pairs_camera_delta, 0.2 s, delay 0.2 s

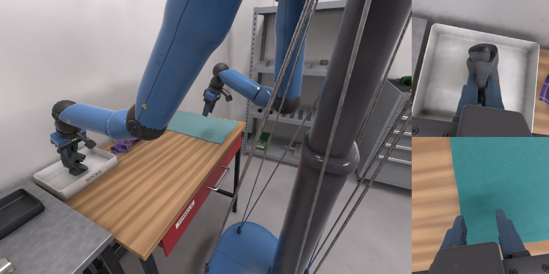R 10 -132 979, -26 74 62, 47 -46 75, 44. L -530 58 726, -44 61 66, 48 -46 75, 13. Base. Camera 1361, -4 -86 -50

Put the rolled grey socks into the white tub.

R: position x=+0 y=+0 z=+0 rotation rx=+0.0 ry=+0.1 rz=+0.0 | L: position x=-10 y=+51 z=+5 rotation rx=-2.3 ry=-2.0 rz=+0.3 grip=-5 | base forward=+0 left=+0 turn_left=+0.0
